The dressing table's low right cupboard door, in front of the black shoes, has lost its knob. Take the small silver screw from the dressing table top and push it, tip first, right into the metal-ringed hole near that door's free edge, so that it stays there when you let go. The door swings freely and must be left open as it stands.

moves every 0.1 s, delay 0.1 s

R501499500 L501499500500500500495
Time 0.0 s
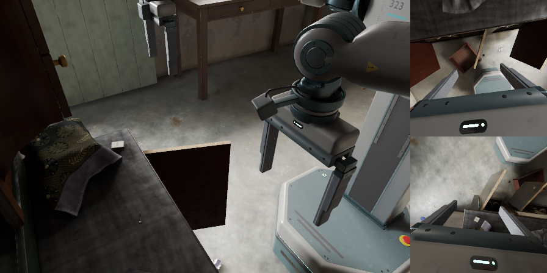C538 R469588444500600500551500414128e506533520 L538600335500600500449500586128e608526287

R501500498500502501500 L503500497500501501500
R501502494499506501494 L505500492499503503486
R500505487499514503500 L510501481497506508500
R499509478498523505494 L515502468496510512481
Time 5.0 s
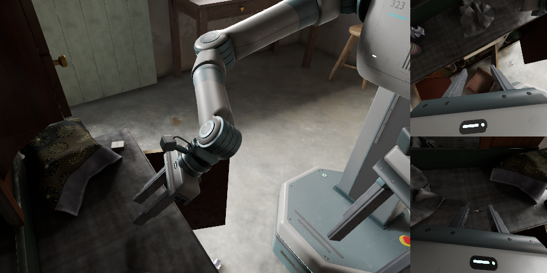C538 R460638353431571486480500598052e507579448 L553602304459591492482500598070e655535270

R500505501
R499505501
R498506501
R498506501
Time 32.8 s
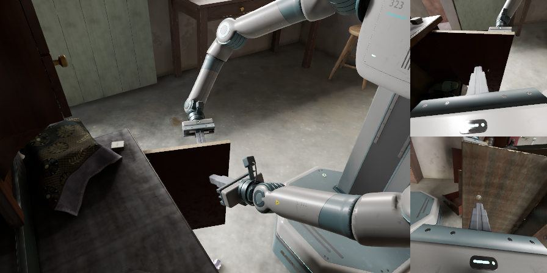C538 R499689453517528406402500482000e527596535 L505670409449550570581500559000e589587313

hold
hold
hold
hold
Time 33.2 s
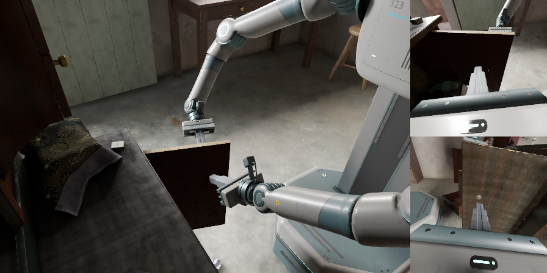C538 R499689453517528406402500482000e527596535 L505670409449550570581500559000e589587313

done
